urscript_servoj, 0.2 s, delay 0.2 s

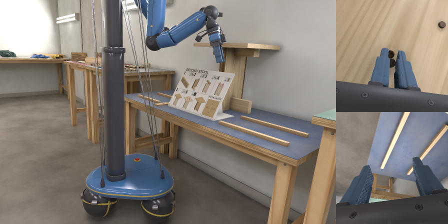R joints 48 -11 133 -1 -104 -2, 295 -461 1046, 19 -24 -95, 72 69 -3, 67. L joints -14 29 97 30 -96 142, 618 -30 1173, 29 -59 -76, -89 -46 1, 14. Torso joints 822. Base. Camera -463 -1422 1089, 43 86 -26, 90 -44 4
servoj([0.8401, -0.1909, 2.3134, -0.0182, -1.8084, -0.0415]) # right
rq_move(72) # right
servoj([-0.2380, 0.5039, 1.6921, 0.5275, -1.6724, 2.4868]) # left
rq_move(216) # left
set_torso([0.822])
set_base([0.000, 0.000, 0.0000])

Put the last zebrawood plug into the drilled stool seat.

servoj([-0.2547, 0.5177, 1.6641, 0.5167, -1.6482, 2.4876]) # left
rq_move(255) # left
